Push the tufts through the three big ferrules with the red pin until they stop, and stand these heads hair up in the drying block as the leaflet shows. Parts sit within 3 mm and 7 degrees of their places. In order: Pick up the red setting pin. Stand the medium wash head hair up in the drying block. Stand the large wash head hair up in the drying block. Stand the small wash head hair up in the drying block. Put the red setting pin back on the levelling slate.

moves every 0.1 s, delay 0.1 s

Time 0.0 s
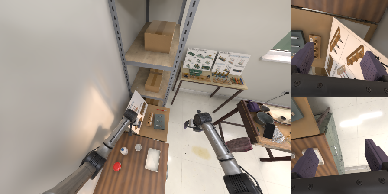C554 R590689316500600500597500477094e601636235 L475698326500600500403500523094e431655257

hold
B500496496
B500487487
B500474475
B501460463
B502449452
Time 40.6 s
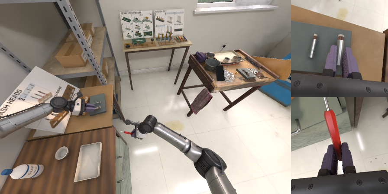C554 R480669298444582489498511599013e573634257 L411644335573564523530500405014e350581256

R492482506501497493500 L510472485494502501500
R492478507502497490500 L517476474490503503500
R491475507502496489500 L522484465487504503500
R491475507502496489500 L525491461485505503500
R490475507502496490500 L525496461485505504500
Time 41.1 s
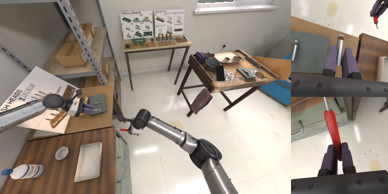C554 R476658302458590489493509599013e567626266 L419633323571569509526486404014e348575252

R490474508502496490500 L524497463486505504500
R490474508502496489500 L521499467488504503500
R491476507502496490500 L518499472490503502500
R492480506501497492500 L514499478491503502500
R494484505501498494500 L510499483493503502500
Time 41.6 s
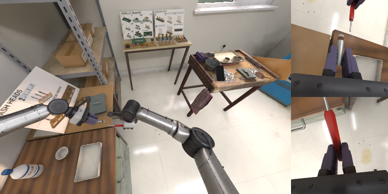C554 R471646305475596490488507599013e556614275 L430631307567573490521468408014e348574252

R497491503501499496500 L506499490
hold
hold
hold
R496501500500499501500
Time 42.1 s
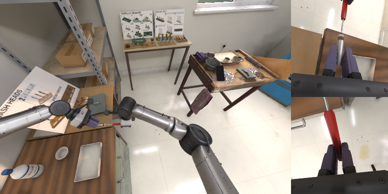C554 R470642306481598491487507599013e552609278 L432631302566574484519463409014e348575252

R492501499
R489500498
R488498498
R487497498
R488497499
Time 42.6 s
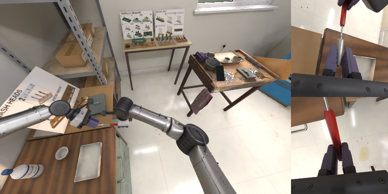C554 R466642306480598490486507599013e549609278 L432631302566574484519463409014e348575252

R489498499
R490498499
R494499499
R497499499500500501500
hold
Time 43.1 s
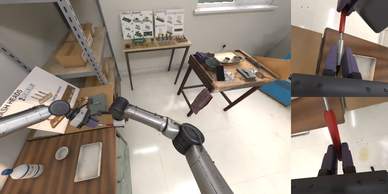C554 R461641305480598490486507599013e544608278 L432631302565574484520463409014e348575252

hold
R507501501 L502501500
R515503502
R526506503
R531507504 L500500501
